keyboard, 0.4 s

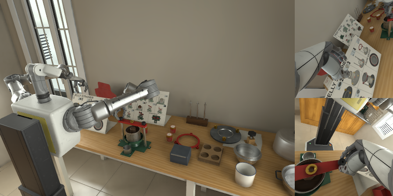R -247 773 1331, 1 100 0, -91 1 -41, 21, tips 15 32 134, 26 70 135, 6 68 134, -11 47 60. L -600 652 1601, 0 100 0, -91 0 -41, 42, tips 14 -22 134, 25 -80 135, 7 -80 135, -11 -43 71. Base. Camera 995, -3 43 90, 100 6 0

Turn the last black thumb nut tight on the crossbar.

R> d1 e47 x15 thumb 0 -4 2 index 1 2 1 middle 1 2 2 L> x1
